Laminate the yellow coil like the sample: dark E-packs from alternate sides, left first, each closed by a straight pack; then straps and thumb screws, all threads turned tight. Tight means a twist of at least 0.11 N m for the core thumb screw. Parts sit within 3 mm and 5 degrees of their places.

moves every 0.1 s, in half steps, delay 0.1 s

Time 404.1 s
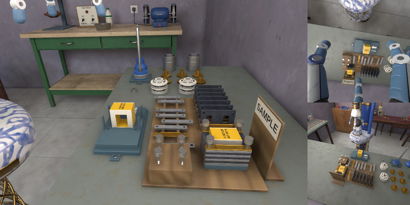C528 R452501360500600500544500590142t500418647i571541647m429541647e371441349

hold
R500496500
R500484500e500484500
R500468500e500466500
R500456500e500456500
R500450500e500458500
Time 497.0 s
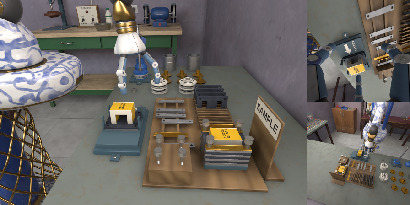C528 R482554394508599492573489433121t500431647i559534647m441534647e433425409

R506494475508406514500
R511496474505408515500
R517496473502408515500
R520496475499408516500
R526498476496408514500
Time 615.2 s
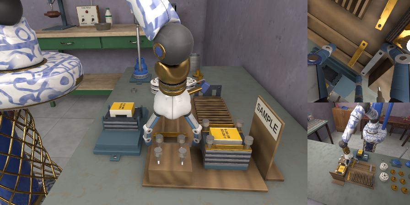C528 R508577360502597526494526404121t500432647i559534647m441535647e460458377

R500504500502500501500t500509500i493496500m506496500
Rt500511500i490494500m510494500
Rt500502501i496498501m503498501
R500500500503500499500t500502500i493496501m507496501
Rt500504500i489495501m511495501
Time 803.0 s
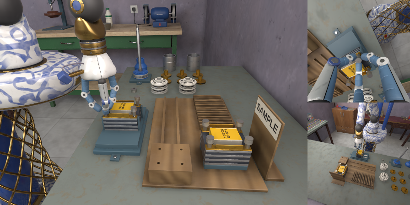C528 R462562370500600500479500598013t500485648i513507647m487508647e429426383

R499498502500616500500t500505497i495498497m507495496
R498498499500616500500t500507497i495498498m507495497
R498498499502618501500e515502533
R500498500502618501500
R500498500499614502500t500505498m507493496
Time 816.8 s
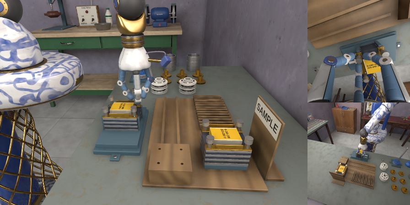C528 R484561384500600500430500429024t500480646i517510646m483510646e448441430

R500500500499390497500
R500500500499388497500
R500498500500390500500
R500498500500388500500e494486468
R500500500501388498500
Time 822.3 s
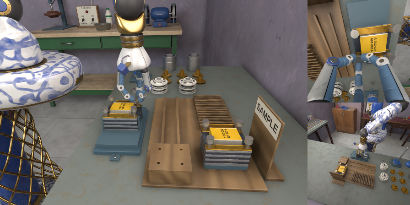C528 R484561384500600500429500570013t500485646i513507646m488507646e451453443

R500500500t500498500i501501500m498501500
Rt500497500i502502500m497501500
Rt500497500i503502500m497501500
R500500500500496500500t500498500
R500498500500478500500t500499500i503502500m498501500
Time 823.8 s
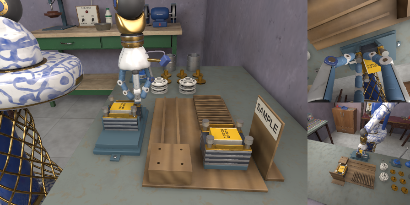C528 R484561384501600500428501431024t500480647i518510646m483510646e448442431

R500498500500384500500
R500498500501384498500e492480464
R500500500501382498500
R500500500499384497500
R500498500499384497500
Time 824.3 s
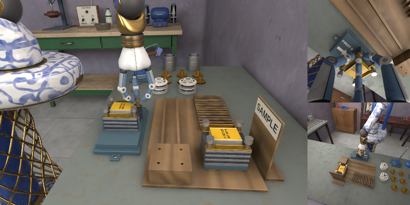C528 R484561384500600500542500409024t500480647i518510646m483510646e445435417

R498498499500384500500
R500500500500384500500
R500500500500384500500
R500498500500384500500
R500500500501384498500
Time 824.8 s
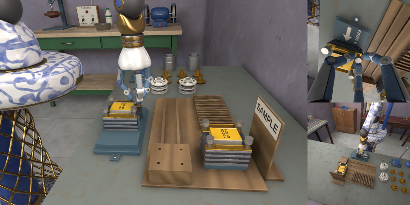C528 R484561384500600500599500487024t500480647i518510646m483510646e443432409

R500500500501384498500e491494469
R498498499498384499500
R500500500498382499500
R500500500500382500500
R500500500500382500500
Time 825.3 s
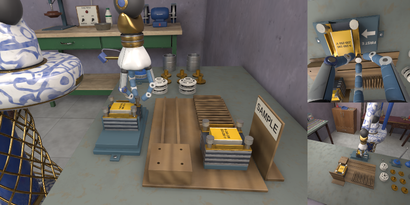C528 R484561384501600500555500583024t500480647i518510646m483510646e441431399

R500500500501384498500
R500500500501386498500
R498498499500384500500
R498498499500386500500t500503500i498499500m502499500e494502472
R500500500501410498500t500505500i496498500m504498500
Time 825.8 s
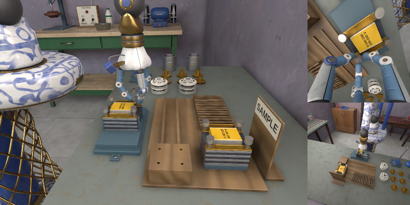C528 R484561384500600500449500586024t500480647i518510646m483510646e439431389

R500500500501444498500t500505500
R500500500500492500500t500505500i496498500m504498500
R500500500500536500500t500501500m502499500
R500500500500578500500t500504498i496497498m504498498
R500500500500606500500t500504497i495497497m504497497
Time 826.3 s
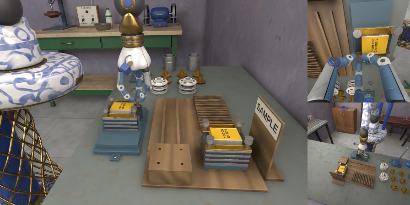C528 R484561384500600500424500565014t500486647i514508647m487508647e439431387

R499500502499616502500t500506497i495497497m505496497
R499500502501618503500t500505498
R500498500502616501500i495499498
R500498500500616500500e508500540
R499498502499616502500
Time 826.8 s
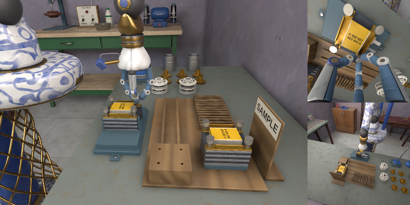C528 R484561384501600501521499598012t500486646i513507646m488507646e440430395

R501498503501618503500
R502500501502616501500
R500500500500616500500
R500500500499616502500
R502500501501618503500
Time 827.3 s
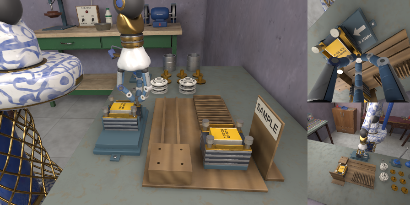C528 R484561384501600500597499524012t500486646i512507646m488507646e443431405

R502498501502616501500e509510543
R500500500500618500500
R500500500499616502500
R500500500501616503500
R500500500499616502500
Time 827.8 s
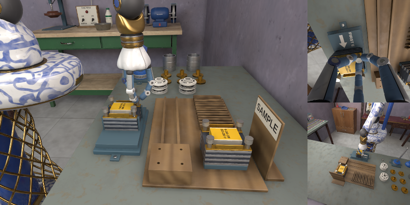C528 R484561384500600500564500423012t500487646i512507646m488507646e445434416

R500500500499616502500
R500500500500616500500
R500500500500616500500e509522543
R500500500499616502500
R500500500501618503500
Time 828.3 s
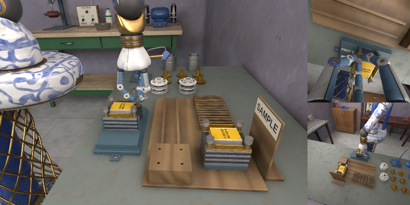C528 R484561384501600500449501414012t500487646i512508646m488507646e448441429

R500498500502616501500
R500498500500616500500e508530540
R498500499499616502500
R498500499501618503500
R498500499501618503500
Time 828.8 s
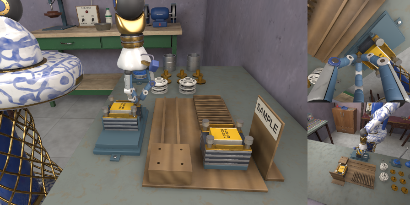C528 R484561384501600500400501508012t500487646i512508646m488507646e451449439

R500500500499614502500t500503499i497498499m503498499e505532529
R500500500499588502500t500501500i499499500m501499500
R500498500500560500500t500499500i501500500m499500500
R500500500500534500500t500499500i501501500m499501500
Rt500498499i501502499m498501499
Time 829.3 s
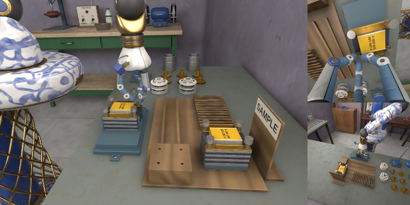C528 R484561384501600500438500579014t500486647i514507646m487508646e451454444

Rt500498500i502502500m498501500
Rt500496500i503502500m497502500
Rt500496500
R500498500500496500500
R498500499500478500500m499501500e501498498
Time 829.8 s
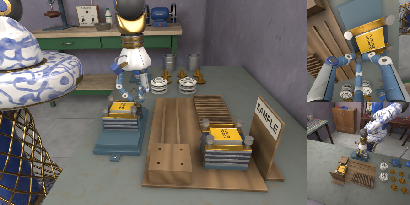C528 R484561384500600500440500580022t500481647i517510646m484510646e451454444

R498500499500452500500t500499500
R500500500501422498500m499500500
R500498500501396498500e494474475
R500498500498384499500
R499500502498382499500
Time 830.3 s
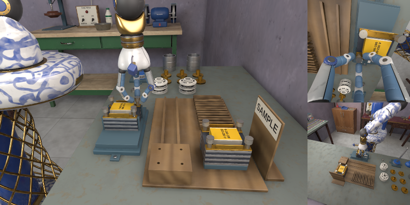C528 R484561384500600500403500525024t500480646i517510646m483510646e450449439

R500500500501382498500
R500500500501384498500
R500498500499382497500e491474466
R500498500499382497500
R500500500500384500500
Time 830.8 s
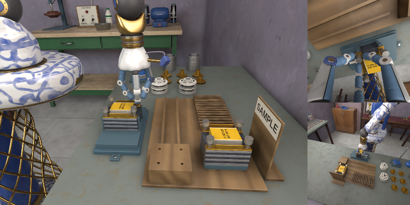C528 R484561384501600500436501423024t500480646i517510646m483510646e448441429

R500500500500382500500
R500498500501382498500
R500498500501382498500
R500500500499382497500
R500500500499382497500e492486467
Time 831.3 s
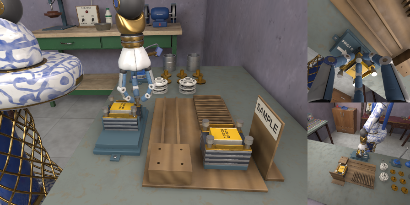C528 R484561384501600500542500409024t500480646i517510646m483510646e445435417

R498498499500384500500
R500498500500386500500
R500500500500382500500
R500500500498382499500
R500500500501384498500
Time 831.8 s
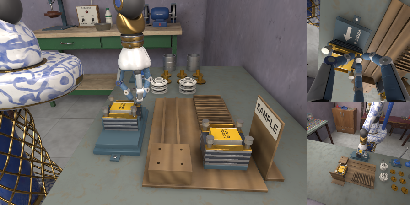C528 R484561384500600500600500498024t500480646i517510646m483510646e443432407

R500498500501384498500
R500498500500384500500
R500500500498384499500
R500500500501382498500
R498500499501382498500e493498470
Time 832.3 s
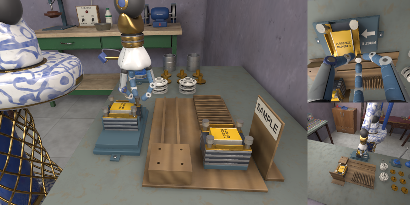C528 R484561384501600500545500589024t500480646i517510646m483510646e441430397

R498500499498384499500
R499500502498384499500
R500498500500382500500
R501498498500388500500t500503500i498499500m501499500
R500500500501412498500t500505500i497498500m503498500
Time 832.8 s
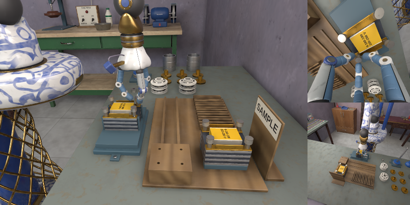C528 R484561384500600500449500586024t500480646i517510646m483510646e439430390

R500500500501442498500i497498500
R500500500500490500500t500505500i496498500m503498500
R500500500500538500500i496498500m504498500
R499500502500578500500t500501500i500499500m500501500
R497500501502606501500t500503498i496498498m503498498
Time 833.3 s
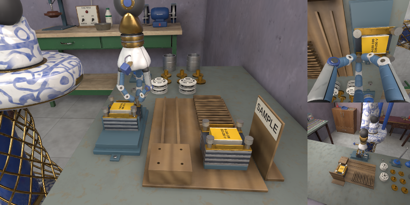C528 R484561384501600500424500565014t500486647i513508647m486508646e439431387

R500500500501614503500t500504498i495498497m504498498e509500539
R500500500501618503500t500506498m505497498
R499498502499618502500
R500498500499616502500
R500500500500616500500t500504498
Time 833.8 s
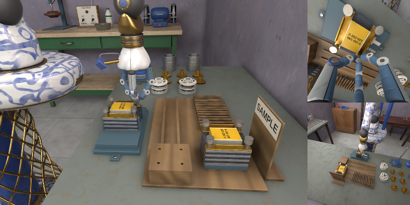C528 R484561384500600500521500598012t500486647i512507646m488508646e441430396

R500500500500618500500m503496498
R499500502501616503500e510504541
R501500503501616503500
R502500501500618500500
R500500500500618500500
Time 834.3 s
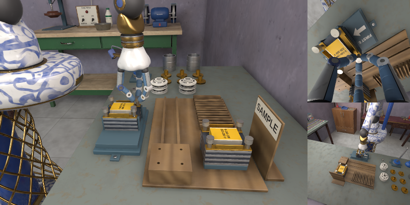C528 R484561384500600500597500525012t500486647i512507645m488507646e443432406

R500500500501616503500
R500500500501616503500
R500500500500618500500e507514545
R500500500500616500500
R500500500499618502500
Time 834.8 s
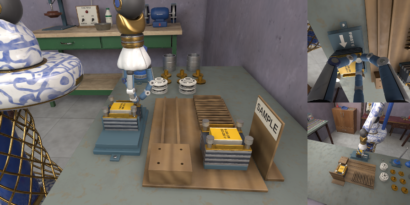C528 R484561384501600501555500416012t500486646i512507645m488507646e446435419

R500500500501616503500
R500500500502618501500
R498500499499618502500
R498500499499616502500e509526546
R500500500499616502500t500505498i496500499
